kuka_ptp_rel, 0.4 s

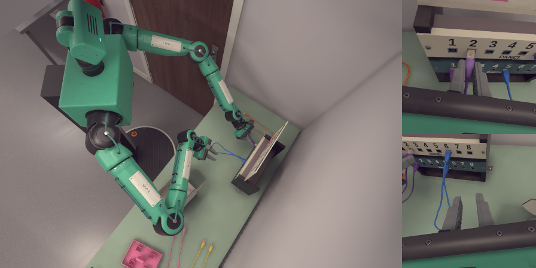R joints 60 52 -90 130 17 -93 -78, 526 -252 254, 66 -26 -70, -37 -93 -1, 23. L joints 77 -1 -121 55 23 -10 -101, 764 -159 169, 57 -60 -56, -74 -68 -3, 13. Torso joints 840. Base. Camera 390 -557 1396, 6 35 -93, 100 -7 4

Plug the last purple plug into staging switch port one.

R: PTP_REL {A1 1.11, A2 -0.02, A3 -1.05, A4 0.04, A5 0.45, A6 0.10, A7 0.56}
L: PTP_REL {A1 9.84, A2 -9.29, A3 -19.29, A4 -1.52, A5 33.84, A6 0.56, A7 -5.76}
L: GRIP(0.2)
SET_torso({t1 -1.2})
